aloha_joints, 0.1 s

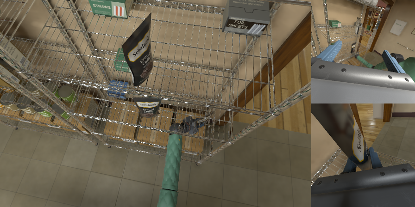R joints -1 22 41 74 -47 -59 -102, 410 -1011 139, -17 -90 -39, -98 18 0, 32. L joints 66 32 -15 122 -63 66 -4, 554 94 1043, -8 -99 -7, -100 8 2, 110. Torso joints 782. Camera 235 -543 1382, 34 -22 -92, -57 -82 -2
[1.153, 0.566, -0.260, 2.124, -1.093, 1.160, -0.063, 1.00, -0.019, 0.385, 0.723, 1.291, -0.816, -1.025, -1.786, 0.29, 0.782]

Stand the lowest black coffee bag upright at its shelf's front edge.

[1.153, 0.566, -0.259, 2.124, -1.093, 1.160, -0.064, 1.00, -0.028, 0.375, 0.716, 1.314, -0.811, -1.024, -1.797, 0.25, 0.782]
